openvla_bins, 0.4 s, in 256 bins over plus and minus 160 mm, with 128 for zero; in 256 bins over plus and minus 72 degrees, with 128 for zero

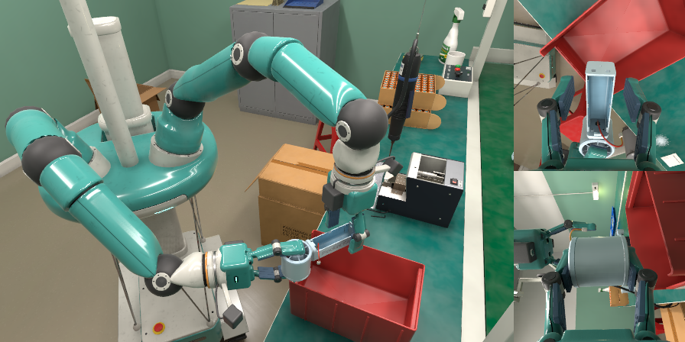R 70 160 599, 99 -10 6, 4 79 61, 52. L 162 115 621, 5 78 62, 44 54 -72, 58. Camera 696, -5 -79 -61

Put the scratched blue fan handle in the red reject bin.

128 128 128 128 128 128 114 129 130 130 128 128 128 48
